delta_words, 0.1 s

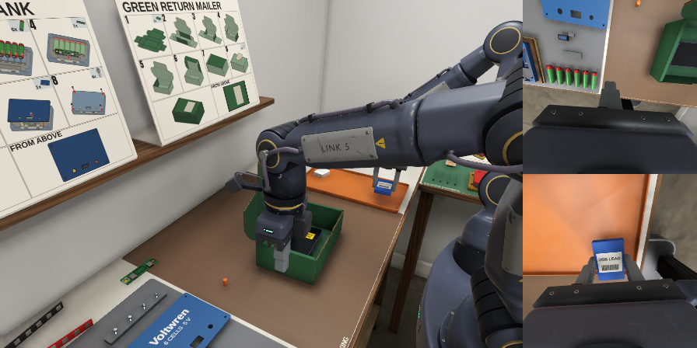R 399 534 989, 0 100 0, 90 0 -44, 50. L 37 420 484, 0 100 0, 45 0 89, 0. Base. Camera 593, 0 45 89, 100 0 0

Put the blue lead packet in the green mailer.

R left 11 up 37 near 26 ccw 5 close 10 L right 0 tipaway 0 open 1 B500500500
